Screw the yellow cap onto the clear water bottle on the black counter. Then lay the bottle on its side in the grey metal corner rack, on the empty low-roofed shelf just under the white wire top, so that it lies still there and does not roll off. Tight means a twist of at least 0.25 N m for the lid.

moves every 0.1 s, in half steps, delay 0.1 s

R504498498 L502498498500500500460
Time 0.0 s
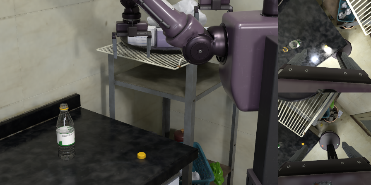C521 R570601682501600500600499509110e637532644 L494620658500600500600500509110e490537583

L504504496500500500460
L505512492500498500460
L507528487500496500460
L507546481500496500461
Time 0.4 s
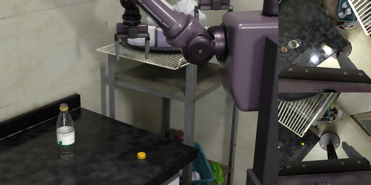C521 R570601682501600500600499508110e637532644 L494623657500600500599500510080e488539583

L508566475500494500500
L512582469500490502500
L515594465502490502500
L515600463502490500500e472542500
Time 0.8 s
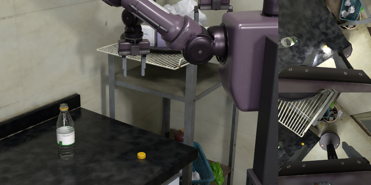C521 R570601682501600500600499509110e636532644 L496641651500600500599500516056e481547581

L515602461500490500500e477538508
L515602461500490500500e475542514
R504500498 L515602463500490500500e473548516
L515602461500488500500e475550520
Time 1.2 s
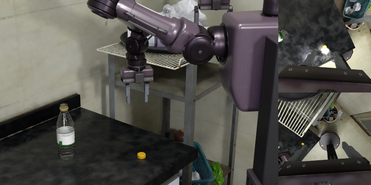C521 R570601682501600500600499508110e637532644 L499664643500600500597500524056e476557584

L515600461502490502500e477554518
L513596465502490502500e477558514
L512584469500492500500e481558514
L510566473500492500500
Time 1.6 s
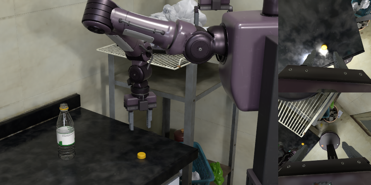C521 R570601682501600500600499509110e637532644 L501686636500600500595500531056e471569587

L508546479
L507530487
L503516492500498500500
hold
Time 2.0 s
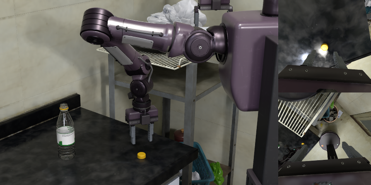C521 R570601682501600500600499509110e637532644 L502694632500600500594500534056e470575587

hold
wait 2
L504498498
L504496498
L504496498
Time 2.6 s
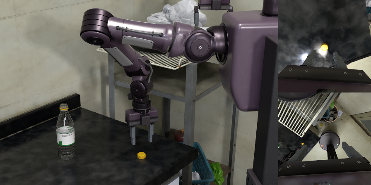C521 R570601682501600500600499509110e637532644 L503694632500600500594500534056e470575587

hold
hold
L502510498
L502526498
L500542498
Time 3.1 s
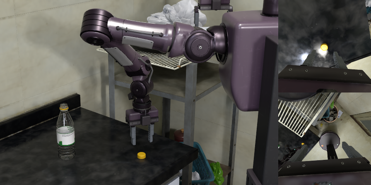C521 R570601682501600500600499509110e637532644 L503696632500600500594500534056e469578587

L500552498
L500548498
L500534498
L502520498
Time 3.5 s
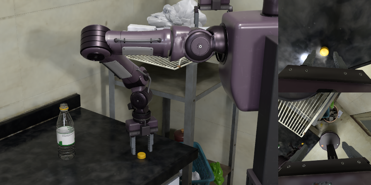C521 R570601682501600500600499509110e637532644 L502706632500600500594500534056e469590586

L504510498
hold
hold
L500498498500500500460
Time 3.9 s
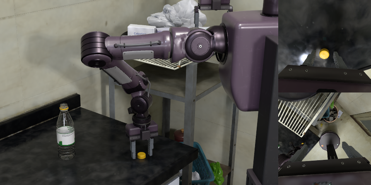C521 R570601682501600500600499509110e637532644 L503708632500600500594500534056e469591585

L500498498500500500460
L502498498500500502460
L502498498500500502460
L502498500502500500465
